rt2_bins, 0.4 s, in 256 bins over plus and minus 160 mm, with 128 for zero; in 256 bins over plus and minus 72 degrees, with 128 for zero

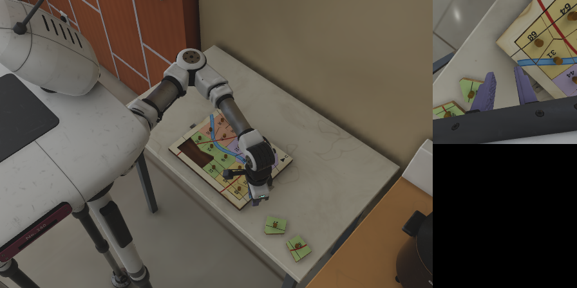R 511 -257 64, -1 1 -100, 54 84 1, 30. Base. Camera -13 -636 1223, 41 42 -81, 71 -71 -1

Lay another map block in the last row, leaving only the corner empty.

0 124 65 123 125 123 140 186 128 128 128
